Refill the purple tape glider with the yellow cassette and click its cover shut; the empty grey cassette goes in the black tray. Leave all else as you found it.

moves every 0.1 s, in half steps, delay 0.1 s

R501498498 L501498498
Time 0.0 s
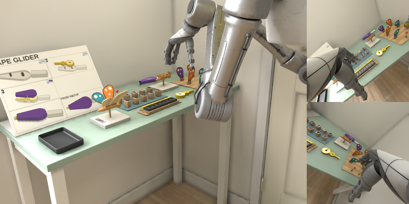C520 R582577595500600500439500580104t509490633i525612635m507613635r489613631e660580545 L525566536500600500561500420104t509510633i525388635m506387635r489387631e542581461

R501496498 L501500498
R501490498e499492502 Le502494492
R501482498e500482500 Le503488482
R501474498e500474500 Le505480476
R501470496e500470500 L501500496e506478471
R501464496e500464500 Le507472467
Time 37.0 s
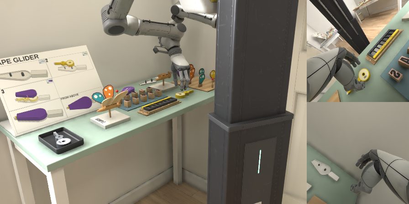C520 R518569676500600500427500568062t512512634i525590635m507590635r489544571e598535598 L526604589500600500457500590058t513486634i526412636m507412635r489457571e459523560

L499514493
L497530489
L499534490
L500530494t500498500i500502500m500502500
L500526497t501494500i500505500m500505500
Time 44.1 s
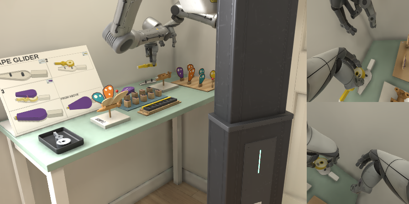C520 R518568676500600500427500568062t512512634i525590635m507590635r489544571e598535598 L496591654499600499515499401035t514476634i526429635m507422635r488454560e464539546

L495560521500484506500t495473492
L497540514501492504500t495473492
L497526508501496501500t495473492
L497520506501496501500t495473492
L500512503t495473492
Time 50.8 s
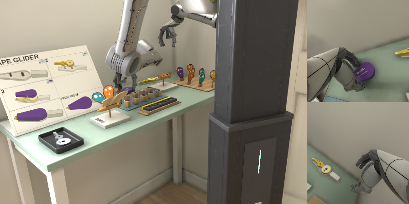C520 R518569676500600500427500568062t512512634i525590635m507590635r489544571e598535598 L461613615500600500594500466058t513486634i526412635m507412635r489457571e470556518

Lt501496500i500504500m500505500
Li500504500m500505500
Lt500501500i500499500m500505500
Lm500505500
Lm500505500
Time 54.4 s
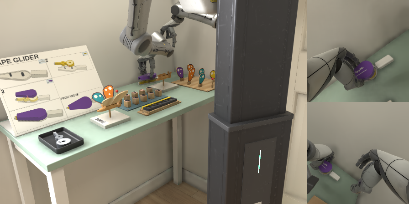C520 R518569676500600500427500568062t512512634i525590635m507590635r489544571e598535598 L488607655502600502565501424042t514479634i526419635m507423635r489453560e480542550

L501516504499500501500t502460486
L503518503t502460486
L501518499t502460486
L500516497t502460486
L500516497t502460486
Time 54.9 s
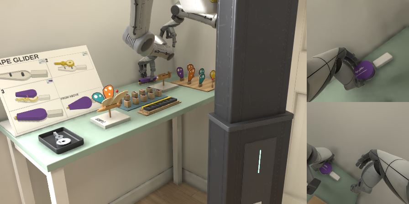C520 R518569676500600500427500568062t512512634i525590635m507590635r489544571e598535598 L488612656501600501565500424042t514479634i526419635m507423635r489453560e483541551

L500514497t502460486
L500518497t502460486m499520493
L500526497499498501500t502460486
L499530496t504459487
L499528496t504459486
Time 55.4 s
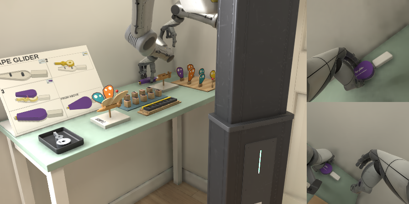C520 R518568675500600501427500568062t512512634i525590635m507590635r489544571e598534598 L488613657500600501566501424042t514480633i526420635m507424635r489453560e485540553

L499526496t504459486i498519496
L499516496t504458486
L500504494t504458487
L500494494500500500500t504458487
L500486494t504459487
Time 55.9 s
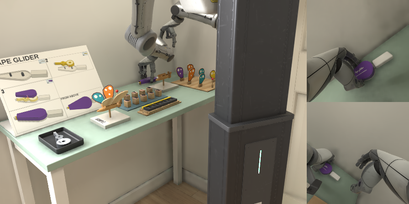C520 R518569676500600500427500568062t512512634i525590635m507590635r489544571e598534598 L488613657500600501566500424042t514480634i526420635m507424635r489453560e485540553

L500486494t504459486i498520495
L501488496t504460486m499520492
L501492496t504460487
Lt504460487
Lt504460486
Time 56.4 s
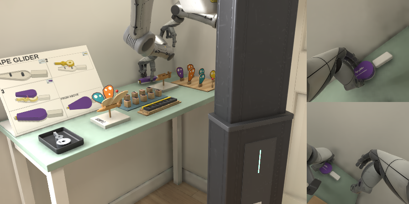C520 R518568676500600500427500568062t512512634i525590635m507590635r489544571e598535598 L488611656500600501565501424042t514480634i526419635m507423635r489453560e484541552

Lt504460486
Lt504460486
Lt504460486
L500502497t504460486
L500510497t503467491i498517497m499517494
L500508497t501487498i499506499m500507498
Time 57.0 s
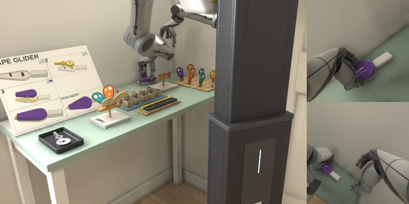C520 R518568676500600500427500568062t512512634i525590635m507590635r489544571e598535598 L488612656500600501565501424042t514480634i526419635m507423635r489453560e484541552

Lt500501500i500499500m501500500
Lm500499500
Li500499500
Lt500499500i500499500m500499500
Lt500501500i500498500m500498500
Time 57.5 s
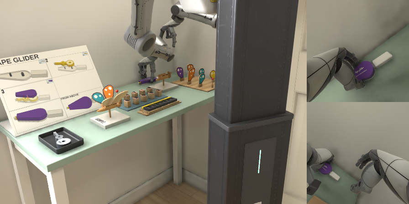C520 R518569676500600500427500568062t512512634i525590635m507590635r489544571e598535598 L488613656500600501565501424047t513482634i526417635m507421635r489453560e485541552

Lt499505500i500494500m500492500r500501503
Lt499506500i500493500m500491500r500502506
Lt499503500i500495500m500494500r500503507
L500496497i500499500r500502507
L500478497t500502500i500497500m500497500r500501505e489492505
L500456494t499505500i500494500m500493500
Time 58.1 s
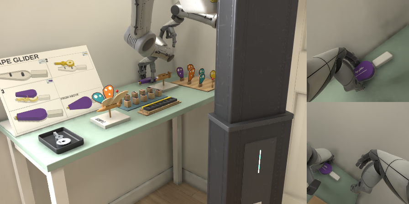C520 R518569676500600500427500568062t512512634i525590635m507590635r489544571e598535598 L488613656500600501565501424059t512487634i526410635m507413635r489456568e484541552

L497436486t499506500
L496426473i500497500r500500501
L499418462i500501500
L498416455i500501500
L498430460
